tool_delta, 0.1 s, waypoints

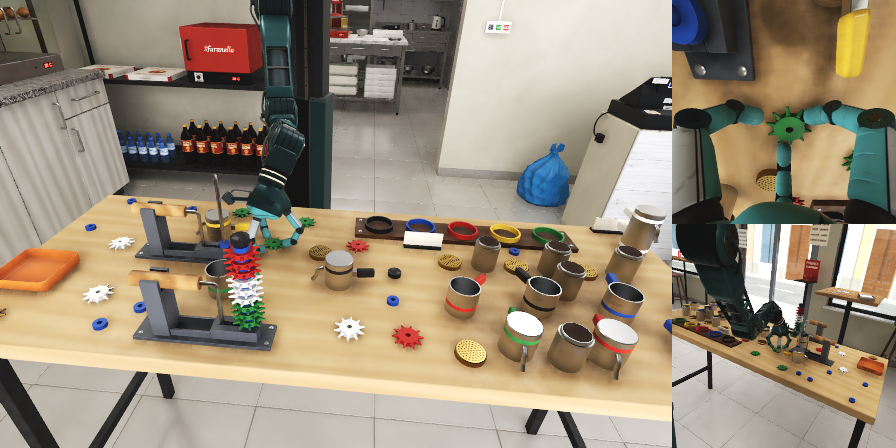R -138 516 767, 0 100 0, 54 0 84, 50, tips 0 -33 138, 29 17 138, -29 17 138. Base. Camera 521, 1 51 86, 100 -3 0

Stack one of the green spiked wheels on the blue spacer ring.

R500500505501500500499t500501499i499500499m501500499
